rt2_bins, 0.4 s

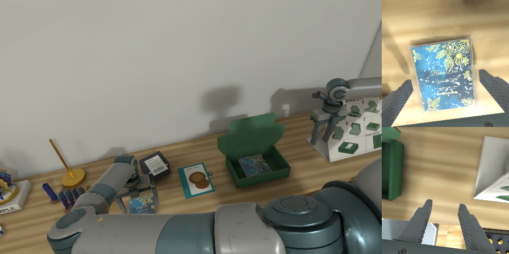R 577 -270 943, 1 0 -100, -1 -100 0, 50. L 547 564 815, 0 0 -100, 4 -100 0, 128. Base. Camera -53 408 1645, 79 -12 -60, -22 -97 -8

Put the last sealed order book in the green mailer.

0 128 128 128 128 128 128 155 127 127 119 128 128 128 0 128 128 128
